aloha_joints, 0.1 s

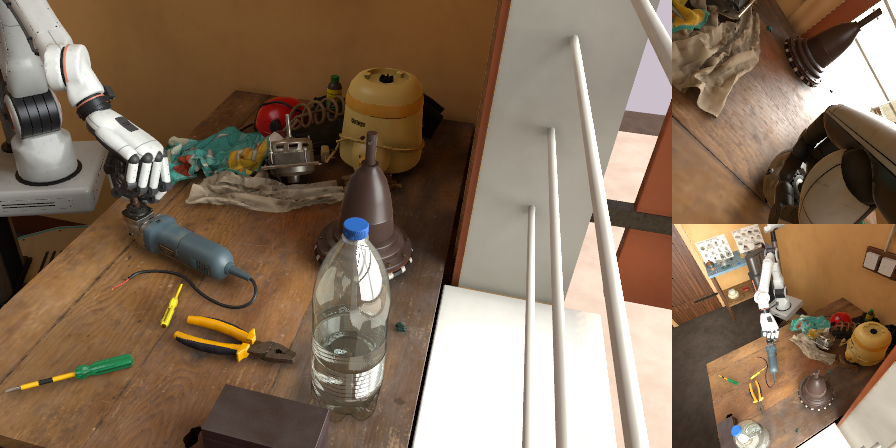R joints 61 0 110 11 39 -70, 373 -485 823, -11 -27 -96, 93 -37 -1, 0, tips 24 56 155, 26 77 156, 9 62 92, -14 58 82, -30 58 74. Torso joints 239. Base. Camera 589 -1586 1511, 14 81 -56, 99 -15 3
[1.070, 0.001, 1.914, 0.196, 0.685, -1.216, 0.00, 0.024, 0.056, 0.155, 0.026, 0.077, 0.156, 0.009, 0.062, 0.092, -0.014, 0.058, 0.082, -0.030, 0.058, 0.074, 0.239, 0.000, 0.000, 0.000]

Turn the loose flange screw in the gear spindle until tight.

[1.070, 0.001, 1.915, 0.195, 0.685, -1.213, 0.00, 0.025, 0.059, 0.154, 0.027, 0.074, 0.155, 0.009, 0.063, 0.091, -0.015, 0.059, 0.081, -0.030, 0.059, 0.073, 0.239, 0.000, 0.000, 0.000]
